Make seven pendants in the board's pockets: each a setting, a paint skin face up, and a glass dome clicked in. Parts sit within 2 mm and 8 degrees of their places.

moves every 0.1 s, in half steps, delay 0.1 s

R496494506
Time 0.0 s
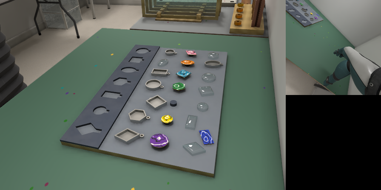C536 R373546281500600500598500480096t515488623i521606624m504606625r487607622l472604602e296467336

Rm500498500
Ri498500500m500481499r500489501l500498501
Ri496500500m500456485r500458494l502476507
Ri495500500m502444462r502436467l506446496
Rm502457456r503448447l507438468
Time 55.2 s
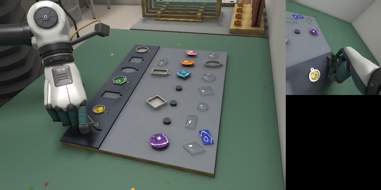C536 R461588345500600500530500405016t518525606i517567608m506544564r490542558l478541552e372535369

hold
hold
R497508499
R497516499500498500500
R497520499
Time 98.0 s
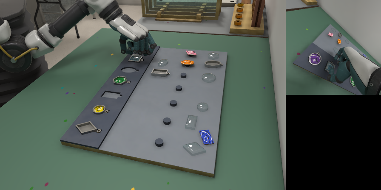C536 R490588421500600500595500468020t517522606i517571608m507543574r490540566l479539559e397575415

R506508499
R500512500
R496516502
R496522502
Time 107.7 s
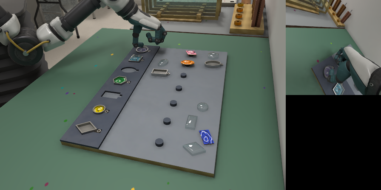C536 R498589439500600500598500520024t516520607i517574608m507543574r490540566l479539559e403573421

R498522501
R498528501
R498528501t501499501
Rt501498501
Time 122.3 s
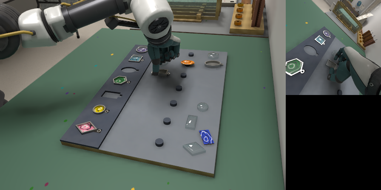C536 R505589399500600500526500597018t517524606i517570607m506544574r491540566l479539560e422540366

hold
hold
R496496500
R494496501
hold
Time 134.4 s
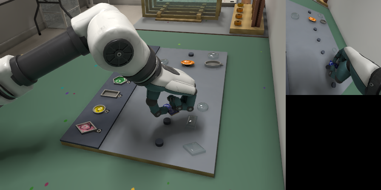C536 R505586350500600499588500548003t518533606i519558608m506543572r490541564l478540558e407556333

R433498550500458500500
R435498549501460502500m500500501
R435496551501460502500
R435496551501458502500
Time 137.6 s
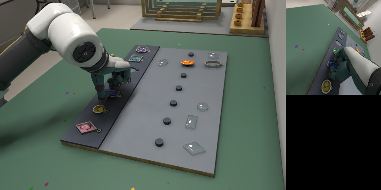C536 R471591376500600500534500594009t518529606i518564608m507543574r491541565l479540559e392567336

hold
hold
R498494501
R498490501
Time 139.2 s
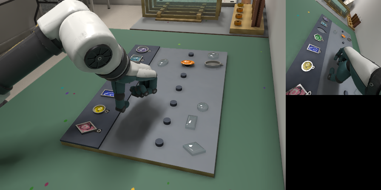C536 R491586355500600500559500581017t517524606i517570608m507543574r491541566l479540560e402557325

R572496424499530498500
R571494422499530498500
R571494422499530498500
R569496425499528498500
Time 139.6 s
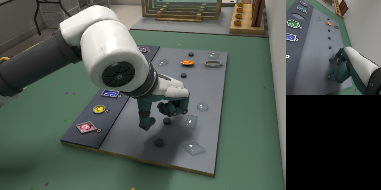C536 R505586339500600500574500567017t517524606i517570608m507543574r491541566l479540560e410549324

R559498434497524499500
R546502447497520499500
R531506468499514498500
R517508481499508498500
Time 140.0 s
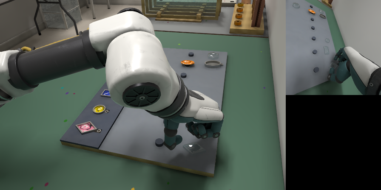C536 R516587327500600500583500556017t517524606i517570608m507543574r491541566l479540560e419541327

R506504493
R499500498
hold
hold
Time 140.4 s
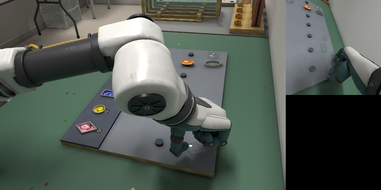C536 R517589326500600500584500555017t517524606i517570608m507543574r491541566l479540560e420539328

hold
hold
hold
R495496503
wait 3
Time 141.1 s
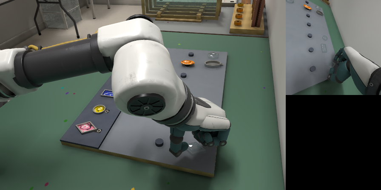C536 R517589326500600500584500555017t517524606i517570608m507543574r491541566l479540560e420540328

R497506504
R498518505
R498522505
R497516504t501505500i501495500
R496508502
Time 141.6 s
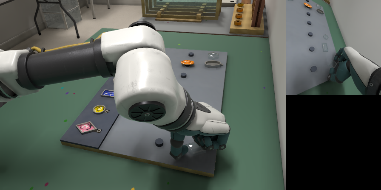C536 R517593327500600500584500555017t517524606i517570608m507543574r491541566l479540560e420539329

R496502502i501495500
R496498502t500501500i500497500
Rt500499500i500498499l500500499
Rt500501499i500496498m500500497r500500497l500500497
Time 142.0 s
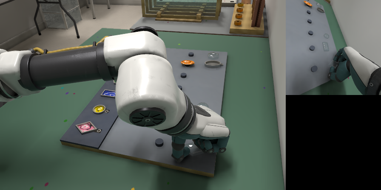C536 R517594327500600500584500555012t517528607i518565608m507543574r491541566l479540560e421539330

hold
Rt500504499i501495499m500500497
Rm500500497r499500497l501500498
Rm500500497l501501498
R496494500m500500497r500500497l500500498
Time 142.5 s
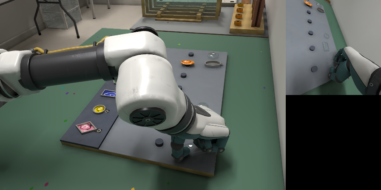C536 R517594327500600500584500555011t517528606i518565608m507543570r490541562l479540557e421539330

R496488500m500500497r500500497l500500498
R495476503
R493464503m500500497r500501498l500501498
R479462508
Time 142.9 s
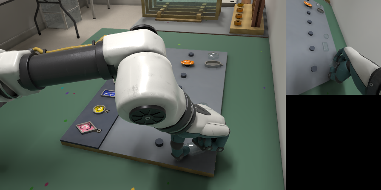C536 R517592327500600500584500555011t517528607i518565608m507543566r490540559l479540554e420540329

R459466513
R438476518500498500500i500495498m500501499r500501499l500501499
R418484523
R405494529
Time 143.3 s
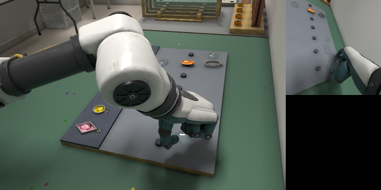C536 R511586329500600499584500555011t517528607i518565608m507543564r490541558l478541552e412546323

R398496533501496502500
R396496534
R394496533500496500500
R392498534
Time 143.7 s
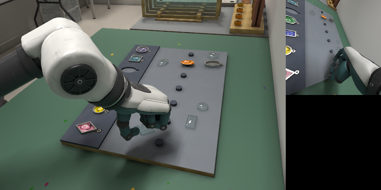C536 R489586336500600499583500557011t517528607i517565608m507544564r490542557l478542552e391553305

R392498534503496501500
R400498532
R416500529
R437502521500498500500
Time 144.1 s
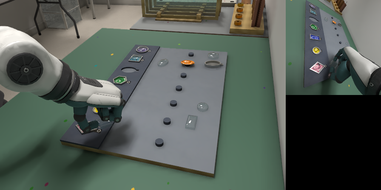C536 R471586341501600500581500558011t517528607i517565608m507544564r490542557l478542552e379549294

R460504514
R477504509
R491504504
hold
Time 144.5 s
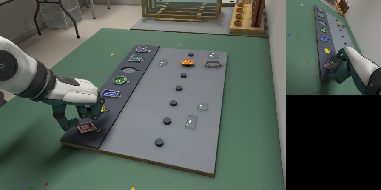C536 R461587345501600500581500559011t517528607i517565608m507544564r490542557l478542552e373546289

R499500503501500502500
hold
hold
hold
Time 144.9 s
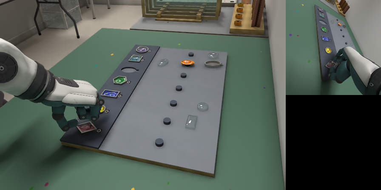C536 R461588345500600500581500559011t517528607i517565608m507544564r490542557l478542552e373546289

hold
hold
R503498501
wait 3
R499506503499498498500
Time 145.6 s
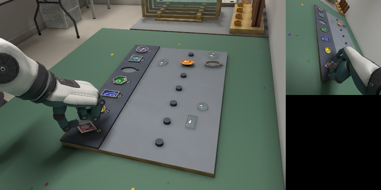C536 R461588345500600500581500559011t517528607i517565608m507544564r490542557l478542552e373546289

R500514504499496498500
R500516504
R499510503
hold
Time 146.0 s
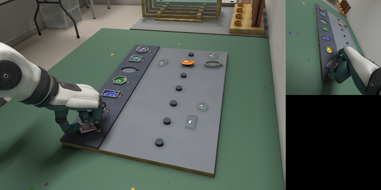C536 R462591345501600500580500560011t517528607i517565608m507544564r490542557l478542552e373549292

R498500501i501496498
Rt500501499i500499499
Rt500499500i500501500
Rt500496500i500503500
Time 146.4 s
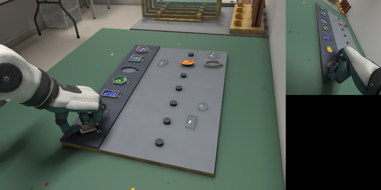C536 R461591345500600500580500560012t517528607i517565608m507544564r490542557l478542552e372550292

Rt499495500i499504500
Rt500497500
Rm500499505r500499504l500499501
Rt500501500m500499507l501497503
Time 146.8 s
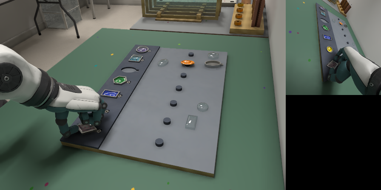C536 R461591345500600500580500560018t517524607i517569608m507544564r490542557l478542552e372550292

Rm500499507l500499503
Rm500500505r500500502l501498503
R499496503m500500504r500500502l501499503
R499490503
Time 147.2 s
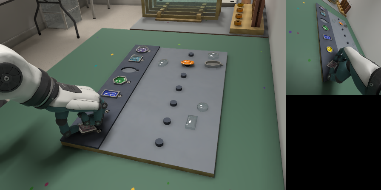C536 R461591345500600500580500560017t517525607i517569608m507543572r490541562l479539555e372550292

R501482502r500500502l500500502
R507482506r500500502
R514486511l500500502
R519492517r500500502
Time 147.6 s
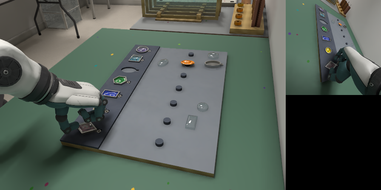C536 R463589346500600500580500560017t517525607i517569608m507543574r491541564l479539558e374550293

R519496517
R513502514l500501501
R505508506
R501512502
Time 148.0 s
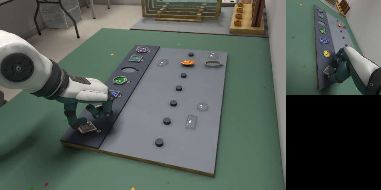C536 R466589348500600500580500560016t517525607i517569608m507543574r491541566l479539559e376555299

R498516501i500500499
R498522501
R498528501
R500526500t501498503
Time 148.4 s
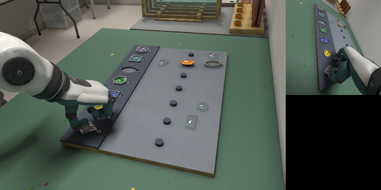C536 R466590348501600499580500560015t516526604i517569607m507543574r491541566l479539560e376557301

hold
Rt502497504
Rt502496505
hold
R499514503t501495506
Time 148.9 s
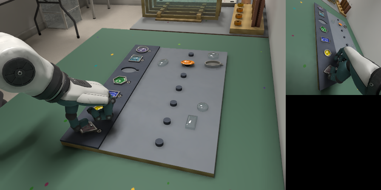C536 R466591348501600499580500560015t517527603i517569607m507543574r491541566l479539560e376558301

R498500501t501495506
R501488502t502495506
R503482501t502495506
R516480506502506499500t501496504
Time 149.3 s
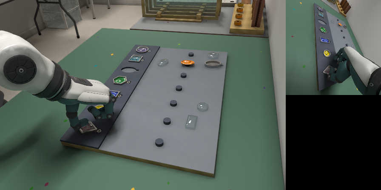C536 R467589348500600499580500560018t518523608i517569607m507543574r491541566l479539560e377556300

R536478510500514500500t499500500
R564484514500522500500t499503497
R590490517499530498500
R607496520499536498500t499502497
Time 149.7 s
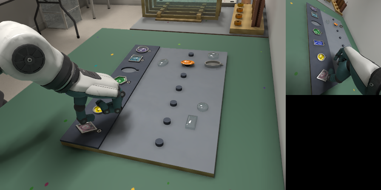C536 R473586349500600500585500553019t518522609i517569607m507543574r491541566l479539560e382560308

R612496522500538500500
R612496522500538500500
R611496520499538498500
R609496519496538497500
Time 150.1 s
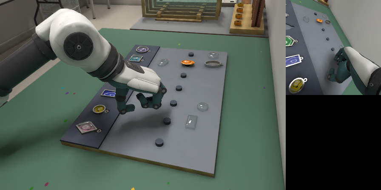C536 R495586352499600501595501531017t517524606i517569607m507543574r491541566l479539560e398563333

R604496519496536497500
R595496519499532498500
R582498514499528498500
R565502511498524496500
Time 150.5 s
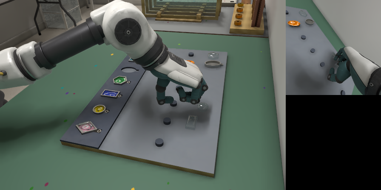C536 R519587357499600500600501505017t517524606i517569607m507543574r491541566l479539560e417548353

R543506506498516496500
R521508503499510498500
R508506498499504498500
R500502500
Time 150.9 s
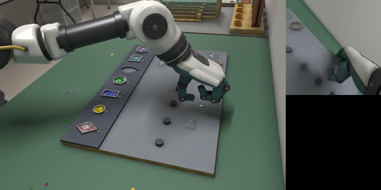C536 R527588358499600500600501495017t517524606i517569607m507543574r491541566l479539560e422542357

hold
hold
hold
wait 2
R494494501
